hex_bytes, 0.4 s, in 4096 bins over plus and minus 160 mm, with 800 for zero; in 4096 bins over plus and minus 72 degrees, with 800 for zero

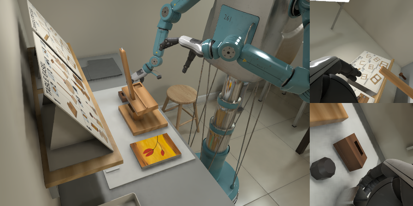R -88 847 1309, -21 94 29, -90 -6 -43, 34, tips 15 22 124, 21 70 125, 4 71 125. L 92 404 821, -50 82 28, 71 57 -41, 96, tips 15 12 123, 21 -106 124, 4 -106 125. Camera 895, 3 60 80, 100 -5 0

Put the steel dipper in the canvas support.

70C8485198048027FFCD57F67B482B80682080F8067FE800800800800800800800000800800800800800800800800800
